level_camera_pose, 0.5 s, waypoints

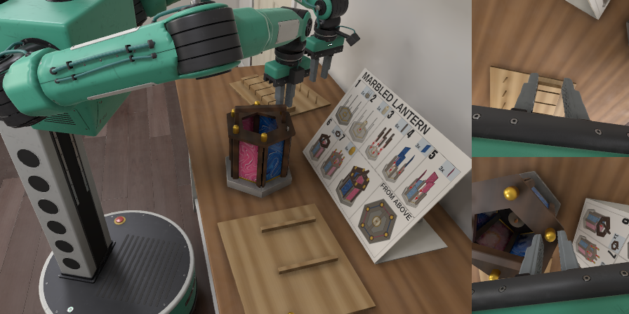R 130 533 889, 0 100 0, 83 1 56, 21. L 252 546 1072, -1 100 0, -86 -1 -51, 33. Base. Camera 740, 1 63 78, 100 -1 0
R532633472500600500583501556021 L563636518499600500414499449033 B500500500

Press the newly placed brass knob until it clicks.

R533633472500600500583501556009 L563637518
